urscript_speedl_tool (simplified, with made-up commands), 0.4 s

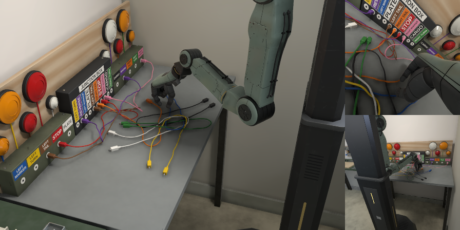R -46 848 1427, 4 100 6, -87 0 49, 10, tips 20 35 148, 21 76 149, 8 52 90, -13 49 80. Base. Camera 880, -1 54 84, 100 1 0

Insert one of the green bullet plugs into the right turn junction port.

speedl(in_tool([0.017, 0.022, -0.085, 0.00, 0.00, 0.00]), a=5)
rq_move(233)
set_thumb([0.000, 0.000, 0.000])
set_index([0.000, 0.000, 0.000])
set_middle([0.000, 0.000, 0.000])
set_ring([0.000, 0.000, 0.000])
set_base([0.000, 0.000, 0.000])
